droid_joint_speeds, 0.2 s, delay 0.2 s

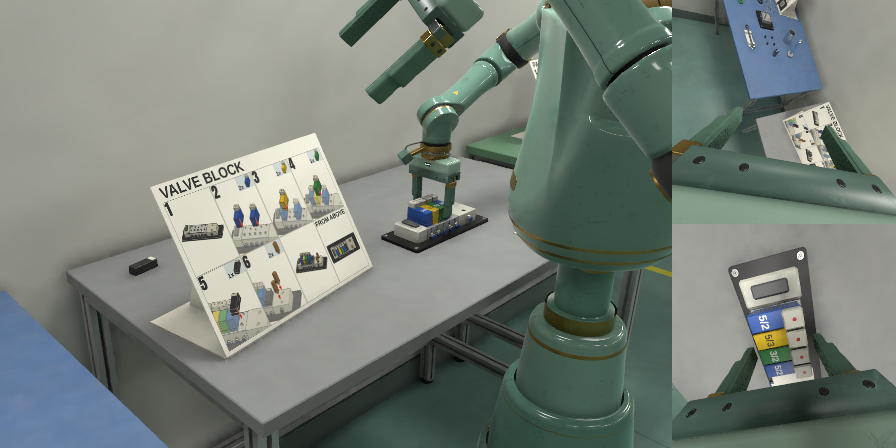R joints 32 68 -71 119 -152 81 -21, 281 -320 65, 0 0 -100, 79 -61 0, 78. L joints 0 75 47 134 120 -118 -78, 361 423 511, 72 2 -69, 35 -87 35, 110. Torso joints 495. Base. Camera 284 1147 624, 14 -91 -38, -99 -15 0

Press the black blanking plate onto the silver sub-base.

[0.19, 0.24, 0.10, 0.40, 0.11, 0.30, -0.02, 0.29, 0.00, -0.01, 0.01, 0.00, 0.01, -0.01, 0.00, 0.00, 0.000, 0.000, 0.000, 0.00]
